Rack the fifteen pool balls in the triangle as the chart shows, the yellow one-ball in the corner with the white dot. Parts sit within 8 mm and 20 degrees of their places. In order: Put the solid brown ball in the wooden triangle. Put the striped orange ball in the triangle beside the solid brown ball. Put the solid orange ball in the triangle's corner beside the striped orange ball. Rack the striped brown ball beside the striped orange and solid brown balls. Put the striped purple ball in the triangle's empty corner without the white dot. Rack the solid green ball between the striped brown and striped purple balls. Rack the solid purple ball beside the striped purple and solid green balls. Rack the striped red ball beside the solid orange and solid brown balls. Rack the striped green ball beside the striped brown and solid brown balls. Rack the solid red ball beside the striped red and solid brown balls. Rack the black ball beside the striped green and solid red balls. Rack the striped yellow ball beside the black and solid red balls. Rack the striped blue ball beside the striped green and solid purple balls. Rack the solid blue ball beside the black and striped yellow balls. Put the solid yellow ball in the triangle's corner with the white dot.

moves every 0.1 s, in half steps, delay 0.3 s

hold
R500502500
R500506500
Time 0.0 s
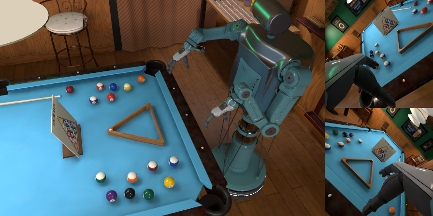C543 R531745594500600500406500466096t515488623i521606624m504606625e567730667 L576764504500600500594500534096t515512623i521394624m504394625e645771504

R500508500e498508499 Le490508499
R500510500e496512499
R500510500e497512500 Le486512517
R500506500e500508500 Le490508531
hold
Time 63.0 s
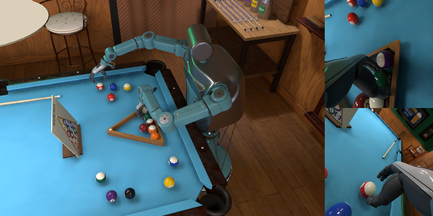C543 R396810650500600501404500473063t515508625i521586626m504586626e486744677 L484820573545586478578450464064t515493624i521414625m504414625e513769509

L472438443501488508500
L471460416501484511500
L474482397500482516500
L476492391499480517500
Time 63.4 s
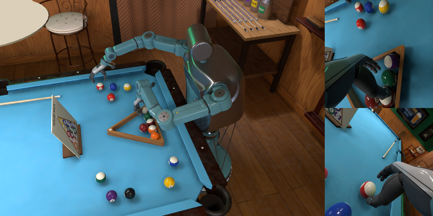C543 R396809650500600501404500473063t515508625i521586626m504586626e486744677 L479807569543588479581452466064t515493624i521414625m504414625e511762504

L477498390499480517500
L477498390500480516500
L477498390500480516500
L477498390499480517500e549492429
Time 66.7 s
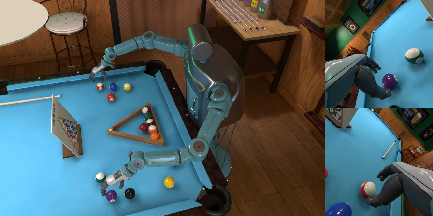C543 R396809650500600501404500473063t515508625i521586626m504586626e486744677 L446811434484598492589518543064t515493624i521414625m504414625e547763458

L496526499
L498514499
L500506500
L500502500
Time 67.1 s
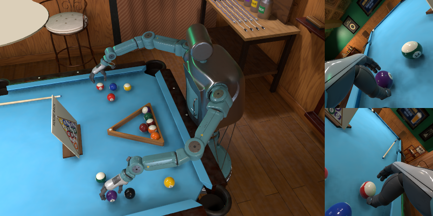C543 R396810650500600501404500473063t515508625i521586626m504586626e486744677 L444820433484598492588518543064t515493624i521414625m504414625e543766461

hold
hold
L498502499t500495500i500505500m500505500
hold
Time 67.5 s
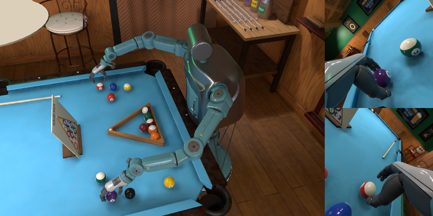C543 R396809650500600501404500473063t515508625i521586626m504586626e486744677 L444822433484598492588518543064t515493624i521414625m504414625e543766461

L498502499t500495500i500505500m500505500
Lt500495500i500505500m500505500
L500500500t500501500i500505500m500505500
Li501500500m500502500
Lt500495500i500502500
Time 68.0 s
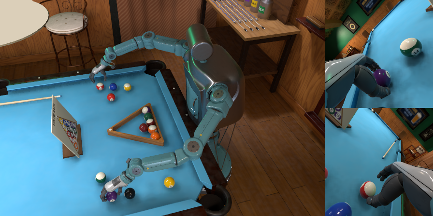C543 R396809650500600501404500473063t515508625i521586626m504586626e486744677 L444822433484598492588518543054t516488624i521419625m504420626e543766461

Lt500487499i500504499m500501499
Lt501484498i500508499m500503499
L500498500
L500490500i500510499m500506499
L500478500i499510499e503486490
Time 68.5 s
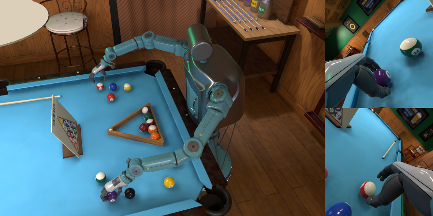C543 R396809650500600501404500473063t515508625i521586626m504586626e486744677 L444822433484598492588518543052t515487624i521420625m504421625e543766461

L499460502e506476487
L501444508500502500500t500486499
L507432526500508503500
L513432550500514503500
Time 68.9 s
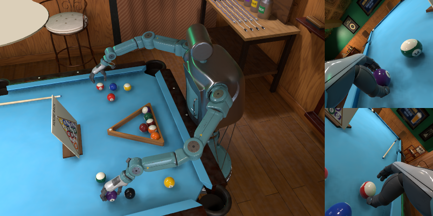C543 R396810650500600501404500473063t515508625i521586626m504586626e486744677 L444819433484598492588518543051t516487624i521421625m504421625e543764460

L517448577502522504500
L520470598504530508500
L522490607504536508500
L523498610504538508500
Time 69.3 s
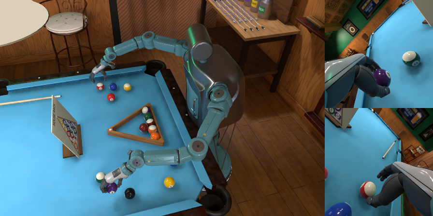C543 R396809650500600501404500473063t515508625i521586626m504586626e486744677 L445806440482598493591520537051t515487624i521421625m503421625e550760455

L523500610504538508500
L523498610504536508500e518502494
L523498610504536508500e511502496
L523500610504536508500e506504499
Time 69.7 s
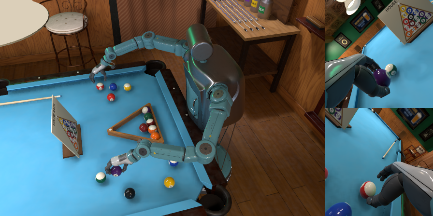C543 R396810650500600501404500473063t515508625i521586626m504586626e486744677 L450803463475597500596525513051t515487625i521421625m503421625e557762452

L523500610505536507500
L523498610505538507500
L522498607504538508500
L522498607504536508500
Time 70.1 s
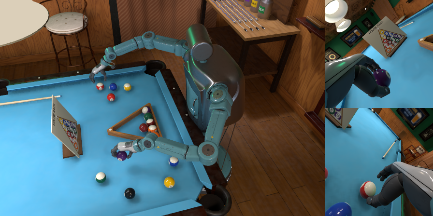C543 R396809650500600501404500473063t515508625i521586626m504586626e486744677 L454803487470595509594531488051t515487625i521421625m503421625e559762452

L521500609504536508500
L521500609504536508500
L521498609505536509500
L521498609504536508500e463506519
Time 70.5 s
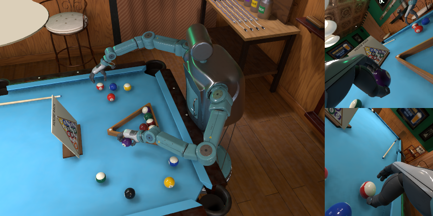C543 R396809650500600501404500473063t515508625i521586626m504586626e486744677 L459803510469593520586536465051t515487625i521421625m503421625e556765454

L521498609504536508500
L521498609502536510500
L522498607502536510500
L521498606504536508500
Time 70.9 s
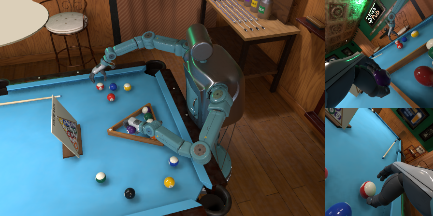C543 R396809650500600501404500473063t515508625i521586626m504586626e486744677 L464803534469590530571543444051t515487625i521421625m503422625e548768459

L521500606503532505500
L519500605503526505500
L516508589502516504500
L513516568500508503500
